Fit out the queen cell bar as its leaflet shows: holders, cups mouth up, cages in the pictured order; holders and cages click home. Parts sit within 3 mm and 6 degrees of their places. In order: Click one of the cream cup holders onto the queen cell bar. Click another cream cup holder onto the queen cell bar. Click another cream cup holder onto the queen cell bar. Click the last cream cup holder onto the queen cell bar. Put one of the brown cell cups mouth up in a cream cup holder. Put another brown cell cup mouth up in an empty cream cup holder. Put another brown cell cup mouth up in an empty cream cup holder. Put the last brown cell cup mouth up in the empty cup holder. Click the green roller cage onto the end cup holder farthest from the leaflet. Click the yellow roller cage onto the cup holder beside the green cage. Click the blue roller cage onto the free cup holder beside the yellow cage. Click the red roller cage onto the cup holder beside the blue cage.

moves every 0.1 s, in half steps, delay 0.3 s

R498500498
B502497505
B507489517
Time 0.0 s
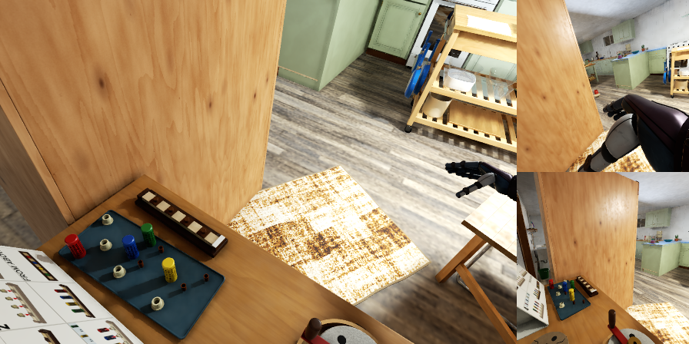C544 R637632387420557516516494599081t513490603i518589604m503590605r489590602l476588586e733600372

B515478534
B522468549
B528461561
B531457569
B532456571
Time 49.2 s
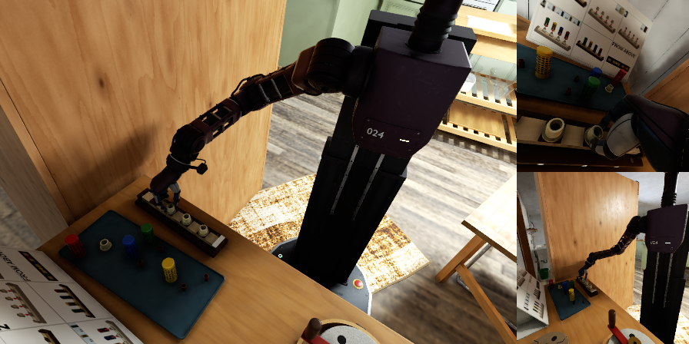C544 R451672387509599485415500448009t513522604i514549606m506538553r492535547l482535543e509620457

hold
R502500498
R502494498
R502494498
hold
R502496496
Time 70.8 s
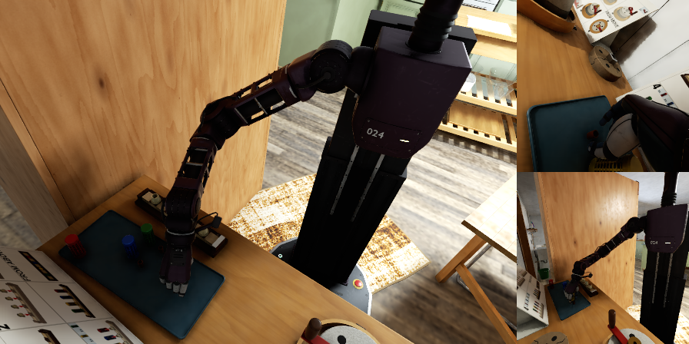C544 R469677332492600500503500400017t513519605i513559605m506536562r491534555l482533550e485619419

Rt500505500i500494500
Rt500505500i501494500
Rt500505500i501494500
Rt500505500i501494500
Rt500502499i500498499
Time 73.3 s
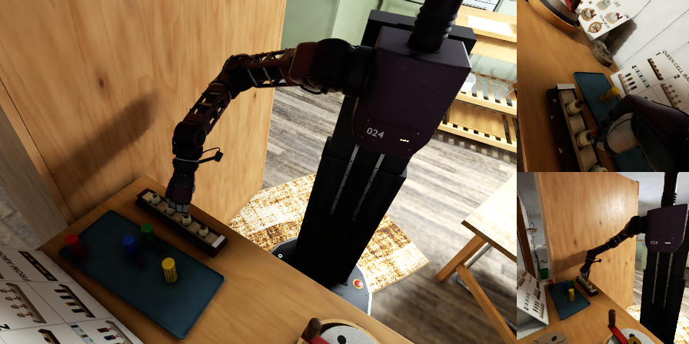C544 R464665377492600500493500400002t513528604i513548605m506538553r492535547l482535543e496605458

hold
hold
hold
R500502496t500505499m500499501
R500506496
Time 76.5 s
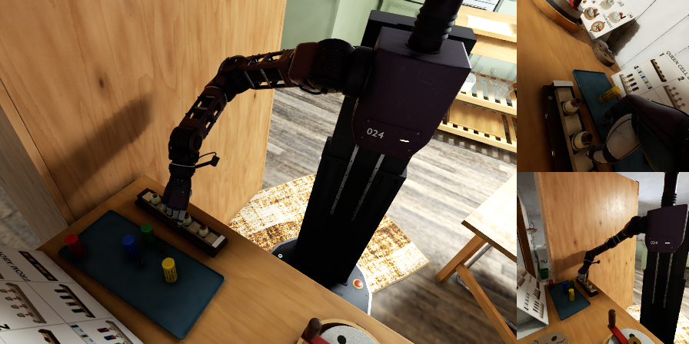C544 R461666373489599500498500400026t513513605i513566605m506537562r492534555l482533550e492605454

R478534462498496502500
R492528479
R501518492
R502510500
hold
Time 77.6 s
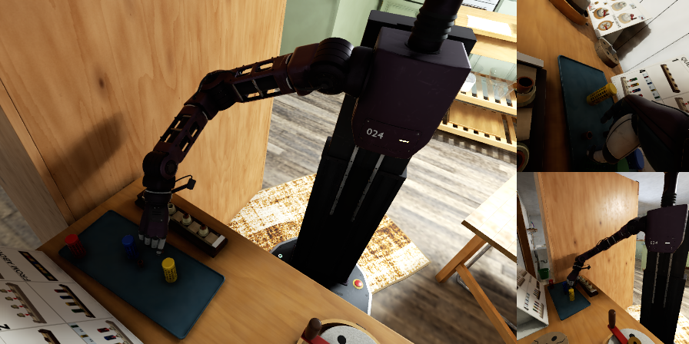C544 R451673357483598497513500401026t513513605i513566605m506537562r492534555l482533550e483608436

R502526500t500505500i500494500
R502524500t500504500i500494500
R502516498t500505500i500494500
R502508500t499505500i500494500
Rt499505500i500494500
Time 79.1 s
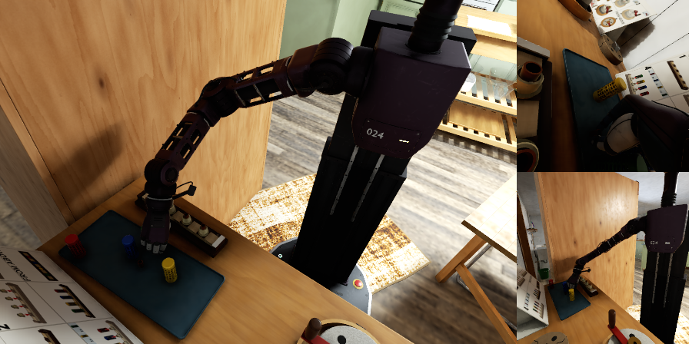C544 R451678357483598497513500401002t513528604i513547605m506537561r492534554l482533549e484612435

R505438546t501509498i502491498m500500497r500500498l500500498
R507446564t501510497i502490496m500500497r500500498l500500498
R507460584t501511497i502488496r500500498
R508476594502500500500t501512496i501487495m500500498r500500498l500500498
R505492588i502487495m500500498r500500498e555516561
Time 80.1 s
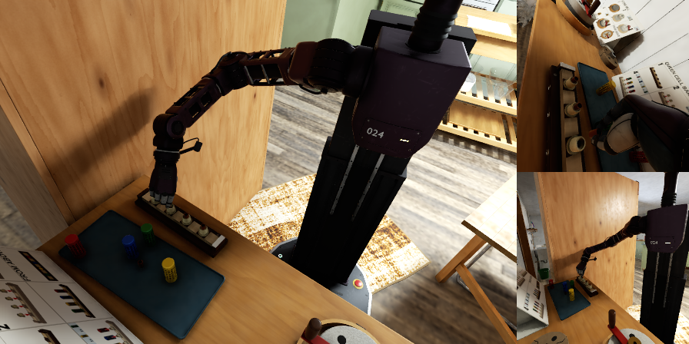C544 R452663383482598497513500401002t513528604i514547606m506537554r492534549l482533544e493603457

Rm500499502r500501501
Rl500500502
Rm500499502r500500502
hold
hold
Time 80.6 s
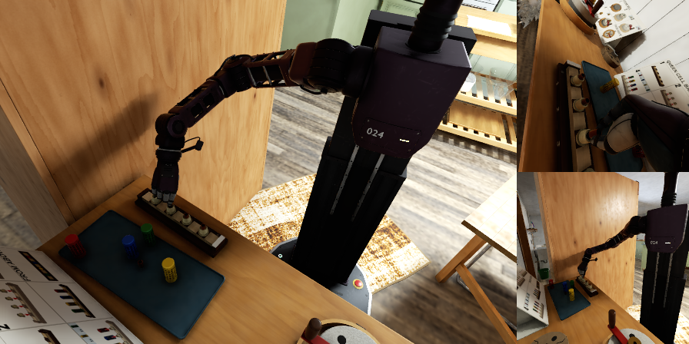C544 R452665386482598498513500401003t513528605i513548606m506537554r491535548l482535543e496605458

R500504498
R498508498
R498512498
R500514498
R502514498
R502514498
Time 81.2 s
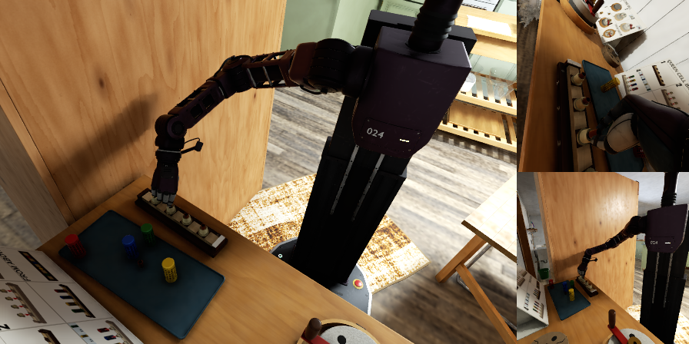C544 R452666386483598498513500401002t513528605i514548606m506537555r492535550l482534545e496606458

hold
hold
Rt501507498m500500501
Rt501509497i501492497
Rt501510497i501491497m500501499r500500499l500500499
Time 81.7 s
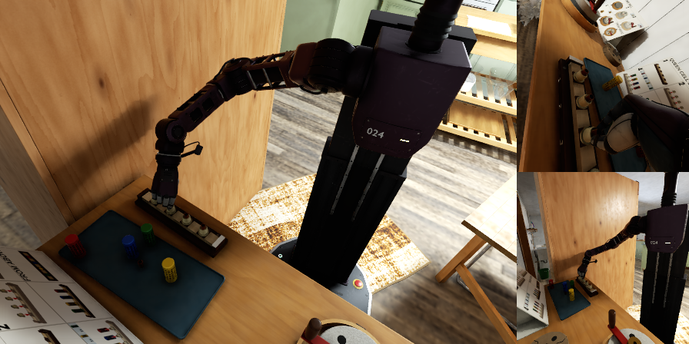C544 R452669386482598498513500401002t513528605i514547606m506537555r492535550l482534545e496607457

Rt501505499i501495499m500500499
Rt500499500i501500500r500500501l500500501
Rt500497500i500502500r500500501l500500501
R502504498t500496500i499504500
Rt500491499i499512499m500500502r500500501l500500501
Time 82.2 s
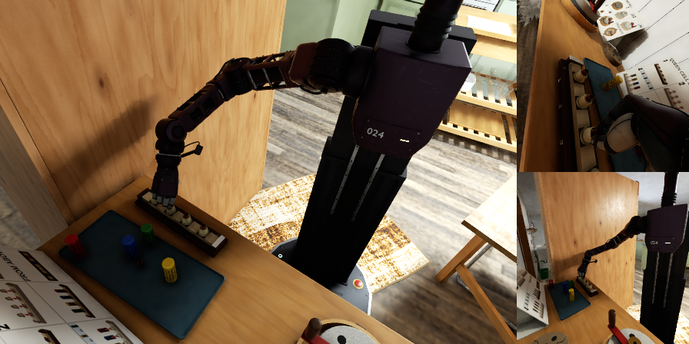C544 R452669386482598498513500401003t513528605i513548606m506537555r492535549l482534544e496607457

Rt500484500i499522499m500501503r500500502
Rt500488499i499521498m500500504l500500502
Rt500494500i500509500m499500505
Ri500500501r500500502
R502498500i500496501l500500501
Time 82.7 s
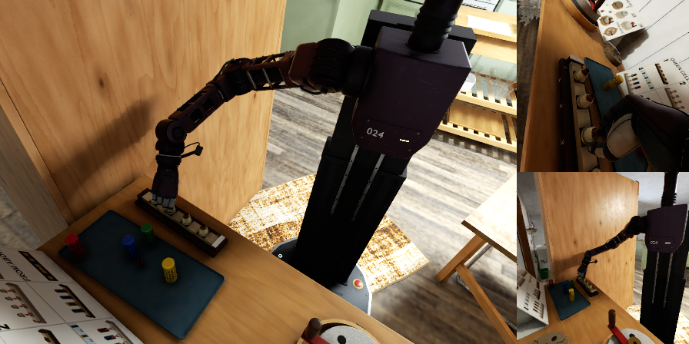C544 R452669386483598498513500401023t512515605i513563605m506537557r492535551l481534546e496607457

Rm500500501
Rr500500501
R502492496l501500501
R499482494
R496466480500502500500r500499501
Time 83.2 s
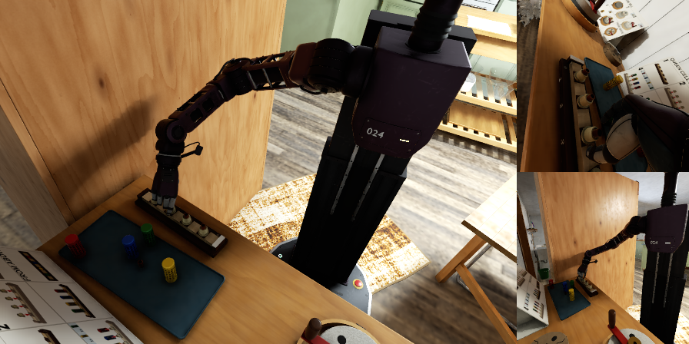C544 R452669386482598498513500401027t512512605i512566605m505537562r492535553l481534548e496607457

R490450459500504500500l500499501
R482446429500506500500
R476454408500506500500r500499501e438468442
R472472392500506500500
R472492388500506500500
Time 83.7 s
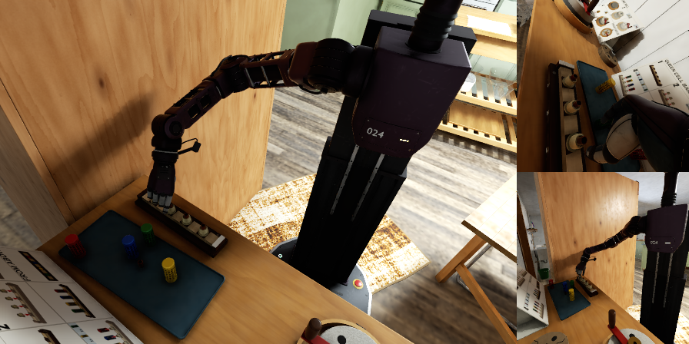C544 R450662381483598498512500401027t512512605i512566605m505537562r492534555l482534549e494605456

R473512396500506500500
R474532408500506502500
R480550428498506502500
R490564447
R499562468498502500500
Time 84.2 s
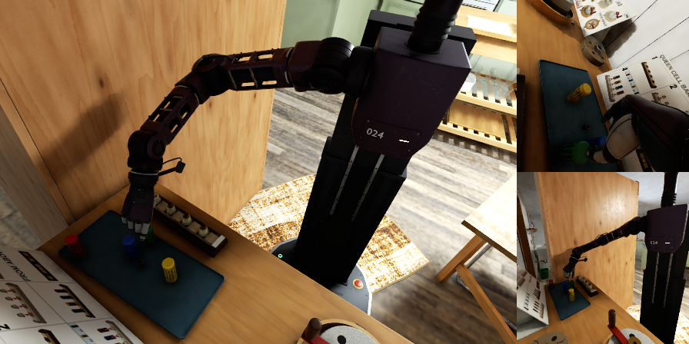C544 R443659356483599500506501400027t512512605i512566605m505537562r492533556l482533550e478597437

R502548484
R504526496
R504512500
R504504500500502500500
hold
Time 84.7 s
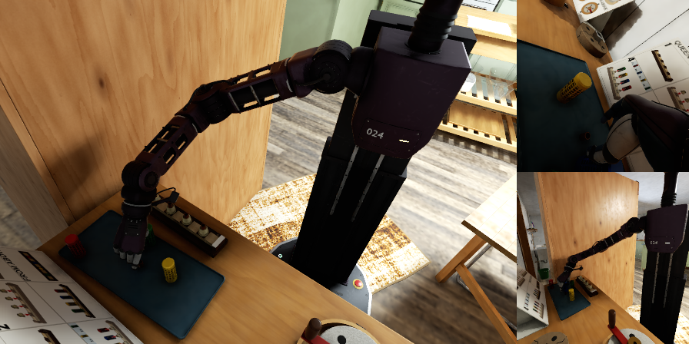C544 R440672346483599500504500400027t512512605i512566605m505537562r492533556l482533550e480610423

hold
hold
R502504500t500505500i500495500
R502510500
R502520500t500505500i500495500
R502526500t500504500i500495500
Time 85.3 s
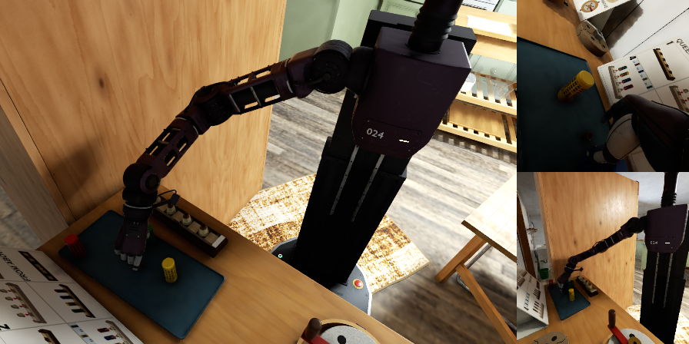C544 R441673346483599500503500400027t512512605i512566605m505537562r492533556l482533550e480611423

R502524500t500504500i500494500
R502516500t500505500i500494500
R502506500t500505500i500494500
Rt500505500i500494500
Rt500505500i501494500
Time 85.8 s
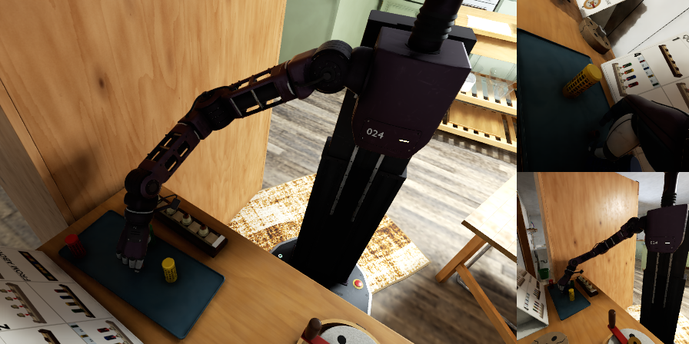C544 R441678346483599500503500400017t513519605i513559606m505537562r492533556l482533550e482614421

Rt500505500i501494500
Rt500505500i501494500
Rt500505500i501494500
Rt500503499i500497499
R502498500t501507498i501493497r500500499
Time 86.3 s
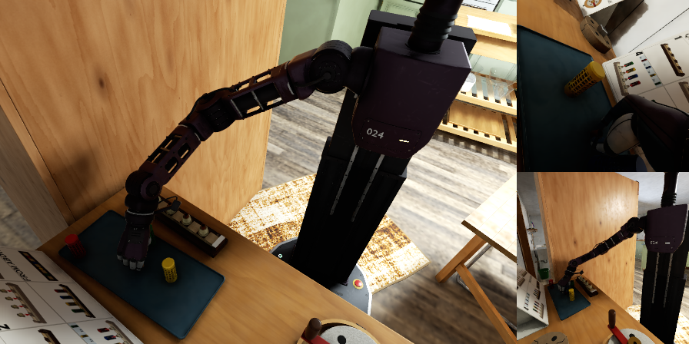C544 R441679346483599500503500400005t513526605i513550606m505537562r492533556l482533550e482614421

R502488500t501511496i502489495m500500497r500500497l501500498
R502474502t501513496i502488495
R501448508500502502500i502487495
R502430518500504502500t501513496m500500497r500500498l501500498
R500420538500504500500r500500498
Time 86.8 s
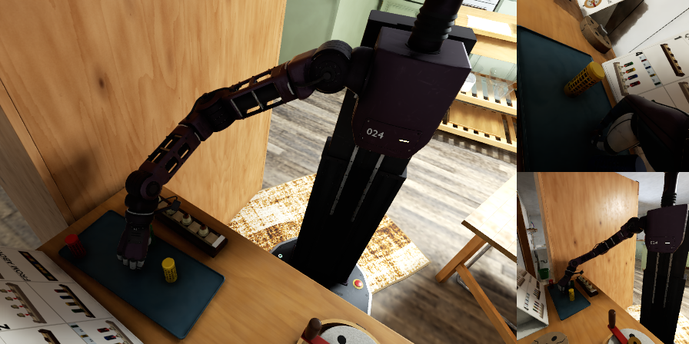C544 R441678346483599500503500400002t513528605i514548606m505537561r492533555l482533549e482614421

R502426556500504498500m500500497r500500498l500500498e485424562
R502442572500504498500e504446572
R503460586500504500500m500500498r500500498l500500498e524478578
R501478600500506500500
R498494609500506500500m500500498r500500498l500501498
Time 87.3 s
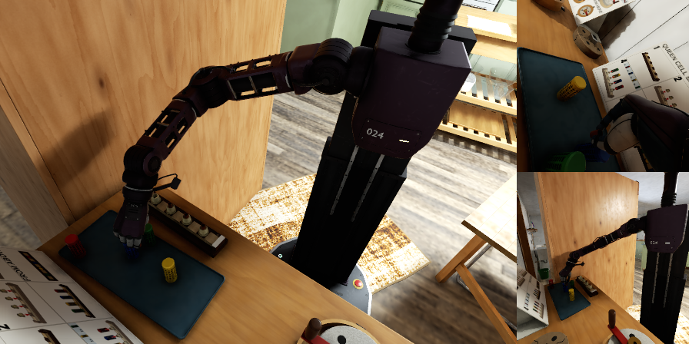C544 R440662353482598500500500400002t513528605i514547605m505537557r492533551l483533546e477600432

R498510611502506500500
R498522609502506500500
R500530597502506500500m500501498r500501499l500501499
R500532578
R499526548
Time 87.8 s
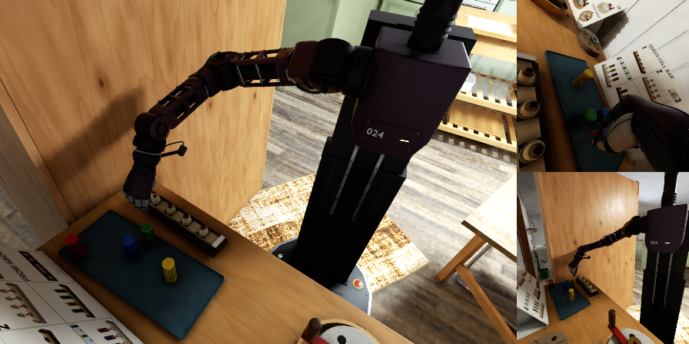C544 R440658377482598500496499400002t513528605i514547605m505537554r492533549l482534544e487601450

R499520528502502500500
R501512510t502513496r500501499
hold
R502500500
hold
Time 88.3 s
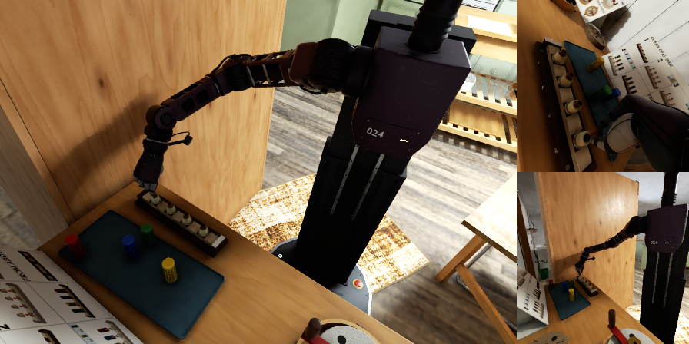C544 R440664394482598501493500400002t513528605i514547605m505538552r492534548l482535543e496605458

Ri502488496r499501500
R502500498
hold
hold
hold
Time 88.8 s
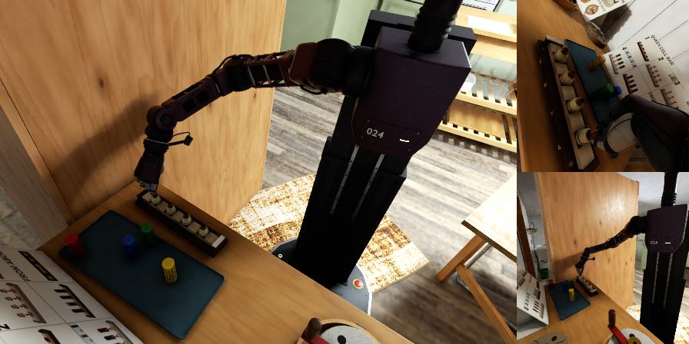C544 R440665395483598502493500400002t513528605i514547606m505538552r492535547l482535543e496605458

hold
hold
R502498496
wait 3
R500504498
R500508498
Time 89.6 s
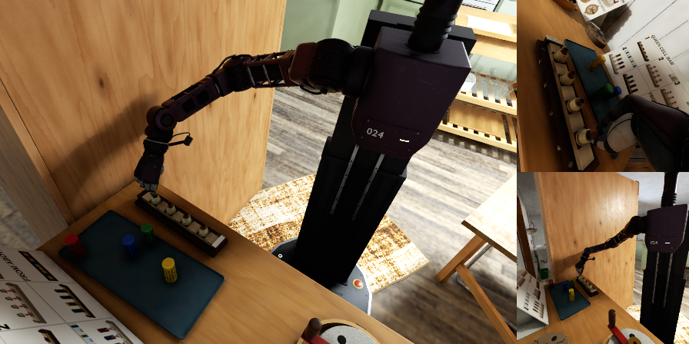C544 R440665394483598502493500400002t513528605i514548606m505538552r491536547l482535543e496605458

R500512496
R502514498
R502514498
R502514500
hold
hold
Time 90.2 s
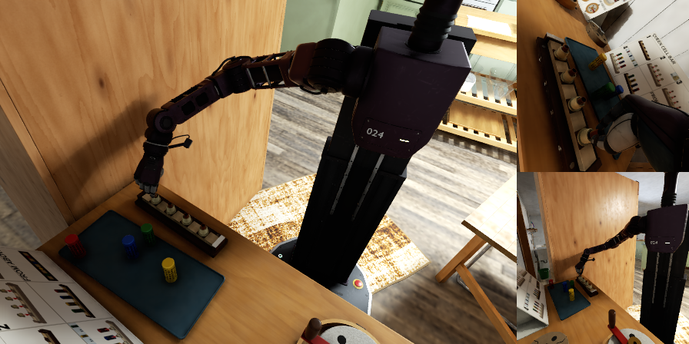C544 R439667394483598502493500400002t513528605i514547606m505538552r491536547l482535543e496606457

hold
R502502498t502510497i501490496
Rt500503499i500497499
Rt500499500i500501500
Rt500497500i500503500
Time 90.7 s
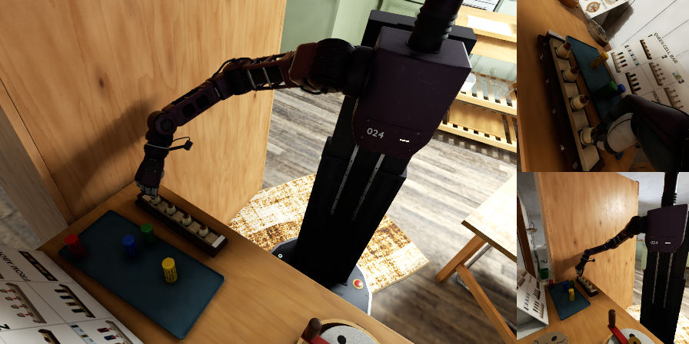C544 R439669394482598501493500400002t513528605i514547606m505538552r491536547l482535543e496607457

R500498498500504498500t500495500i500505500
R500490498499508494500t500483499i499519499m500499504r500500501l500499503
R500478496499514488500t500474499i499529498r500498505
R501468492496520482500t500482499i499521499m500499507r500499504l501498505e486478500
R500462486496526478500t500491500i500510500m500499506l500500503e484476498
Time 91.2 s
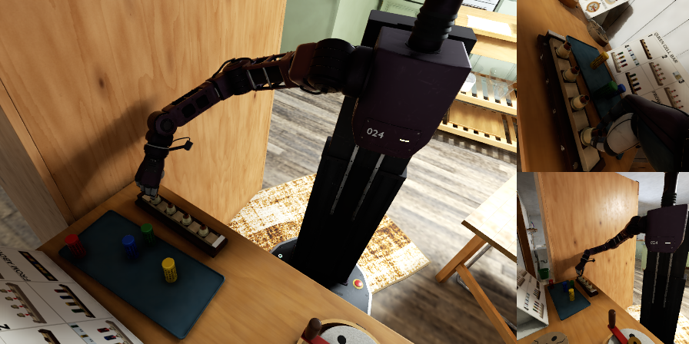C544 R439669394483599502492500400006t513525605i514550606m505538552r491536547l482535543e496607457

R500458480493530477500t500499500m500500505r500500502l500500502
R501458476493530475500i500499500m500500503l500500501
R503460475491530475500t500501500r500500502l500500501
R503462474491530475500
R503462474489530475500r500500502l501500501e495502492
